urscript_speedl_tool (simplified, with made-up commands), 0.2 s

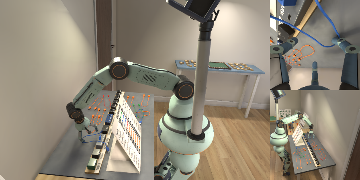R -279 799 1082, 16 89 42, -96 23 -13, 104, tips 0 -60 147, 52 29 147, -52 29 147. Base. Camera 843, 2 41 91, 100 -4 0

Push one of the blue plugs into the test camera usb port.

speedl(in_tool([0.042, 0.063, -0.031, 0.00, 0.00, 0.00]), a=5)
rq_move(69)
set_thumb([0.000, 0.000, 0.000])
set_index([0.000, 0.000, 0.000])
set_middle([0.000, 0.000, 0.000])
set_base([0.000, 0.000, 0.00])
